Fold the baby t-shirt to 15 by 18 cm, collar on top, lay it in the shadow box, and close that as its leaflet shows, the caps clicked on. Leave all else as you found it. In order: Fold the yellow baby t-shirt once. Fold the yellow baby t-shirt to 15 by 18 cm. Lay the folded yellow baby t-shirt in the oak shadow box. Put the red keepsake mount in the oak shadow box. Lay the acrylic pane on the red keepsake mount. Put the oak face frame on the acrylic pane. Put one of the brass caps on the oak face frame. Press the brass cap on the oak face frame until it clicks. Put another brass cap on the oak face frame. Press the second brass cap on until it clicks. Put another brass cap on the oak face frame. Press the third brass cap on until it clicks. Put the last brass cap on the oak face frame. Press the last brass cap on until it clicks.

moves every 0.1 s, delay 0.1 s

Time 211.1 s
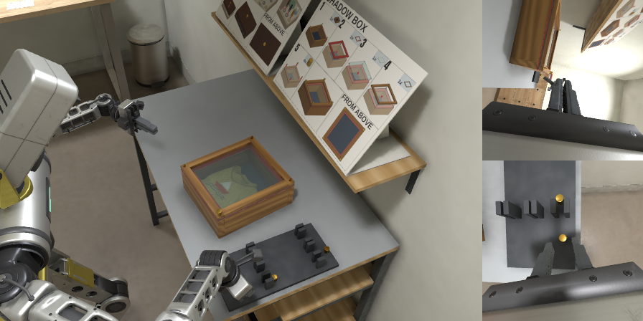C546 R507776399533591524558500419029e462699324 L435746520583503445503400498004e330749511

R505514504
R505513503
R504512503500500500497
R503508502
R502505502
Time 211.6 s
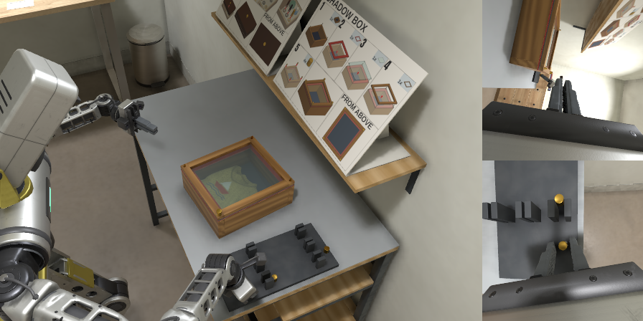C546 R509782400533591524558500419026e464703327 L435747520583504445503400498004e330749511

R501503501
hold
hold
hold
R500499500500500500474
hold
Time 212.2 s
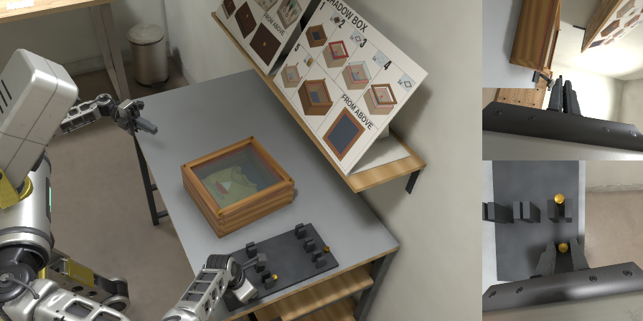C546 R510783401533591524558500419015e464703328 L435747520583503445503400498004e330749511

hold
R500500500
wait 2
R500492500
R500483500
R500474500
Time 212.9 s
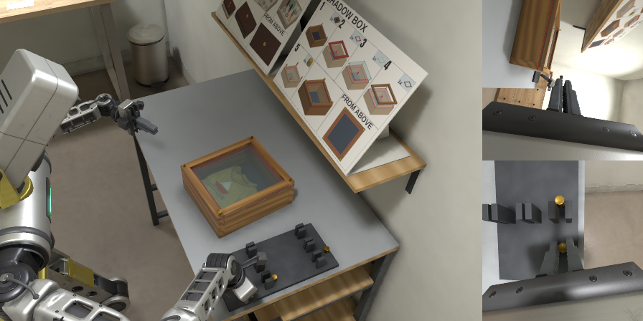C546 R510779401533591524558500419015e463702327 L435747520583503445503400498004e330749511

R499469500
R497467501
R495467502
R490467505
R486469507
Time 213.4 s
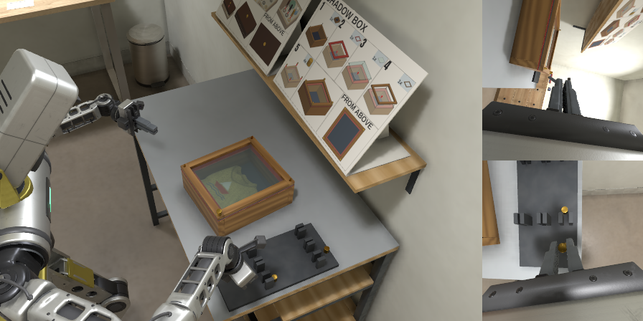C546 R507761402533591524558500419015e462694324 L435747520583503445503400498004e330749511

R485473506
R486478506e498487500
R489484505e499490502
R493490503e499493501
R497495502
